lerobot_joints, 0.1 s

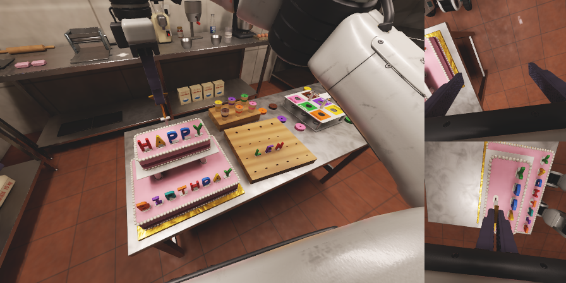R joints 111 -4 -88 49 106 -104 -43, 516 28 344, 0 0 -100, -99 -14 0, 6. L joints 119 73 -93 101 103 -112 30, 392 411 320, 0 1 -100, 0 100 1, 128. Torso joints 385. Base. Head -15 48. Camera 146 -20 553, 65 -17 -74, -26 -97 0
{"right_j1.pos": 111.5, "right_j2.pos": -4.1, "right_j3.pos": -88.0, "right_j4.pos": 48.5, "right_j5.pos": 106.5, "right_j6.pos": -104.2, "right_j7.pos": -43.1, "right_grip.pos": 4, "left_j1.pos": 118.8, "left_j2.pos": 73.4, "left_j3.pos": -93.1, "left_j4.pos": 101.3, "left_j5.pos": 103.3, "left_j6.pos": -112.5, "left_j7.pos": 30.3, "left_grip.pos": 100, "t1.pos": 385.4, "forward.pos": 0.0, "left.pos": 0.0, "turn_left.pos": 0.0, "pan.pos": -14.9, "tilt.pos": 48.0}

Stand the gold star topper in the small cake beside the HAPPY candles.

{"right_j1.pos": 110.4, "right_j2.pos": -2.9, "right_j3.pos": -88.4, "right_j4.pos": 51.8, "right_j5.pos": 105.6, "right_j6.pos": -103.1, "right_j7.pos": -41.6, "right_grip.pos": 0, "left_j1.pos": 118.8, "left_j2.pos": 73.4, "left_j3.pos": -93.1, "left_j4.pos": 101.3, "left_j5.pos": 103.3, "left_j6.pos": -112.5, "left_j7.pos": 30.3, "left_grip.pos": 100, "t1.pos": 385.3, "forward.pos": 0.0, "left.pos": 0.0, "turn_left.pos": 0.0, "pan.pos": -15.1, "tilt.pos": 48.0}
